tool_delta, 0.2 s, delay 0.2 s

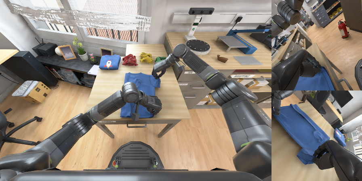R 159 484 477, 5 99 9, -100 5 -1, 0, tips 15 43 122, 22 55 125, 4 54 124, -12 51 122, -28 53 110. L 104 508 217, 13 99 0, -99 13 -1, 0, tips 14 -41 125, 21 -51 126, 4 -50 127, -13 -47 121, -28 -49 109. Base. Head 0 49. Camera 1324, 0 80 59, 100 0 0

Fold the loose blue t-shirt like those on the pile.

R497528473506497500500t501510497i499490497m501498499r500499500l501499500 L500509493508499500500t503475489i499513495m501510495r500500500l500500500 B500500500
